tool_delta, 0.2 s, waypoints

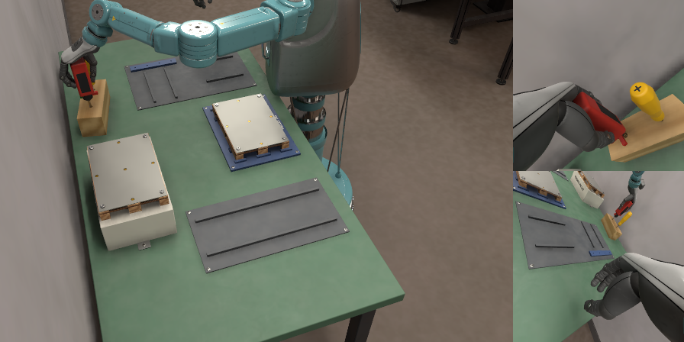R -183 892 1771, 0 100 0, -60 0 -80, 26, tips 15 26 124, 24 67 126, 6 67 125. L -493 855 1228, -1 100 1, 94 0 33, 36, tips 16 -21 124, 24 -72 125, 6 -71 126. Base. Camera 1016, 0 70 71, 100 0 0

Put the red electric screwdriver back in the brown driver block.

R500500500500500500501t500499500i500500500m500500500 L500500501500500500488t500500500 B500500500
